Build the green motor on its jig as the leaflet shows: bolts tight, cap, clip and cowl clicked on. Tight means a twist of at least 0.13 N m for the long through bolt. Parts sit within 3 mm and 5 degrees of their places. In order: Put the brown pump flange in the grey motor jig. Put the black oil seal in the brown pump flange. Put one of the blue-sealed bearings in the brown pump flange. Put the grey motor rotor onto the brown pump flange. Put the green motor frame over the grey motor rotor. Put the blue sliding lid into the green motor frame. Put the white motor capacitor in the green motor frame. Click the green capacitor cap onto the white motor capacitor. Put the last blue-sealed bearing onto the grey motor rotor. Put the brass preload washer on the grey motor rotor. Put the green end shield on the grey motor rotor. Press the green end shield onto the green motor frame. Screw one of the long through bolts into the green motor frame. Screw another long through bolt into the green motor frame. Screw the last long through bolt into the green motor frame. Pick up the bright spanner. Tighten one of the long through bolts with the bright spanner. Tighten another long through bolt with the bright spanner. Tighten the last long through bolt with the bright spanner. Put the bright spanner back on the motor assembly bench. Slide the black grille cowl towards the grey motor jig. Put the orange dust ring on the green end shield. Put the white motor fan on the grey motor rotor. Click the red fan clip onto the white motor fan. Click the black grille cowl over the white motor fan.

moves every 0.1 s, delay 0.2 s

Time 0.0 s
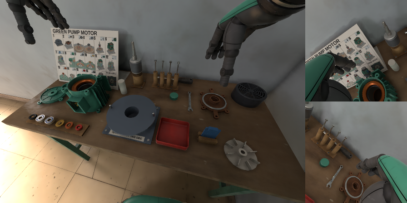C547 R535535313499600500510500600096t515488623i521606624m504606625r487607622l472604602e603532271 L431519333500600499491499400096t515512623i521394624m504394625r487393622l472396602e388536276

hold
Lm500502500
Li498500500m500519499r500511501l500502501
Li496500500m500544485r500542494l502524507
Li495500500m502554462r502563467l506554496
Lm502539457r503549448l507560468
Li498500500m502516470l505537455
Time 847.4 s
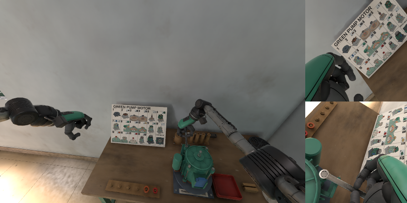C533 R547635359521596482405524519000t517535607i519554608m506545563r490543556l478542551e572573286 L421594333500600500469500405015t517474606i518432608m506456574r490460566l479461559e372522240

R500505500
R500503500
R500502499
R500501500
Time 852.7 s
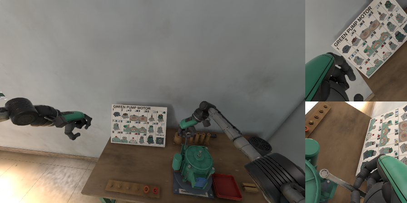C533 R546635359513598485403516518000t517535607i519555609m506545563r490543556l478542551e573575284 L421594333500600500469500405015t517474606i518432608m506456574r490460566l479461559e372522240

R503499500499504500500
R505499500
R502499500500503500500
hold
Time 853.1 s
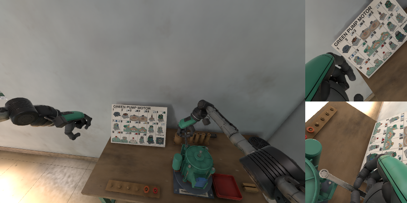C533 R546635359513598483403516517000t517535607i519555609m506545563r490543556l478542551e572573286 L421595333500600500469500405015t517474606i518432608m506456574r490460566l479461559e373522240

R500500500
hold
hold
R500500499499500501500
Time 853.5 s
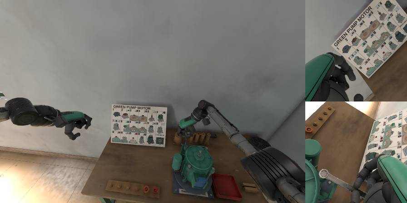C533 R547635359513598483403516518000t517535607i519555609m506545563r490543556l478542551e573574285 L421595333500600500469500405015t517474606i518432608m506456574r490460566l479461559e372522240

R500500499498500501500
hold
hold
hold
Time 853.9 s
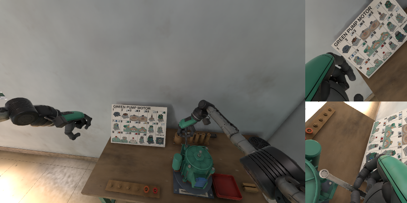C533 R546635359512598482403516518000t517535607i519555609m506545563r490543556l478542551e572573285 L421594333500600500469500405015t517474606i518432608m506456574r490460566l479461559e372522240

hold
R500500499499500500500
hold
hold
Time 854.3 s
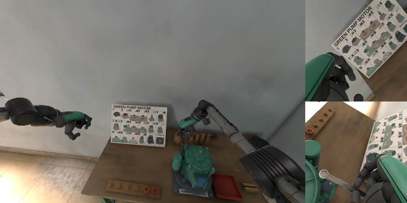C533 R546635359512597481403516518000t517535607i519555609m506545563r490543556l478542551e572573286 L421595333500600500469500405015t517474606i518432608m506456574r490460566l479461559e372522240

hold
R501500499499499500500
R501500499498499501500
hold
